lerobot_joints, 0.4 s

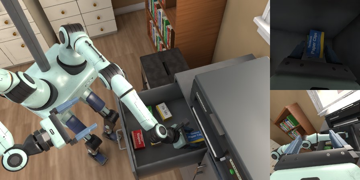R joints 19 1 -7 117 70 84 67, 319 -169 1078, 34 94 -8, 87 -34 -36, 94. L joints -23 87 -23 32 123 -52 98, 622 84 701, 54 52 -66, 69 -72 0, 68. Torso joints 272. Camera 695 -350 1682, -37 45 -81, 85 52 -11
{"right_j1.pos": 19.0, "right_j2.pos": 0.8, "right_j3.pos": -7.2, "right_j4.pos": 117.4, "right_j5.pos": 70.2, "right_j6.pos": 84.4, "right_j7.pos": 67.4, "right_grip.pos": 100, "left_j1.pos": -22.7, "left_j2.pos": 87.3, "left_j3.pos": -23.2, "left_j4.pos": 31.5, "left_j5.pos": 123.3, "left_j6.pos": -51.6, "left_j7.pos": 97.9, "left_grip.pos": 72, "t1.pos": 272.2}

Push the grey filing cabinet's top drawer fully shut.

{"right_j1.pos": 19.1, "right_j2.pos": 0.2, "right_j3.pos": -7.4, "right_j4.pos": 122.8, "right_j5.pos": 71.9, "right_j6.pos": 78.2, "right_j7.pos": 70.1, "right_grip.pos": 87, "left_j1.pos": -27.8, "left_j2.pos": 79.4, "left_j3.pos": -24.4, "left_j4.pos": 44.4, "left_j5.pos": 121.7, "left_j6.pos": -50.3, "left_j7.pos": 102.6, "left_grip.pos": 72, "t1.pos": 272.2}
